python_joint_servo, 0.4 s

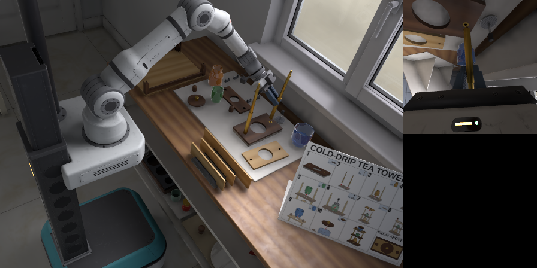R joints -2 50 88 -77 48 125, 742 -140 909, 34 -71 -61, 90 43 0, 15. Torso joints 501. Base. Camera -242 -906 1884, 44 54 -71, 84 -53 11
arm.servo_j([-0.031, 0.876, 1.538, -1.343, 0.835, 2.185])
arm.gripper.move(0.015)
torso.move(0.501)
base.move(0.000, 0.000, 0.000)

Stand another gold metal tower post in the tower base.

arm.servo_j([-0.044, 0.892, 1.554, -1.426, 0.876, 2.269])
arm.gripper.move(0.000)
